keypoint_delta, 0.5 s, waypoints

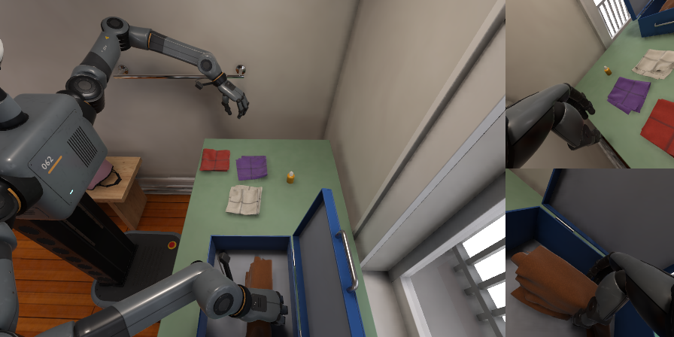R 15 739 149, -1 100 0, 100 1 -3, 58, tips 17 0 123, 26 75 125, 6 75 125, -15 70 121. L -90 643 868, 2 100 0, -93 1 37, 30, tips 17 -24 123, 26 -70 125, 6 -71 125, -15 -70 121. Base. Camera 825, -2 76 65, 100 2 0

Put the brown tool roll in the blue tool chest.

R482512504499495502469503503t501522500i499491498m500493498r500497499 L500500500495500502504500499t500500500i500499500m500500500r500500500
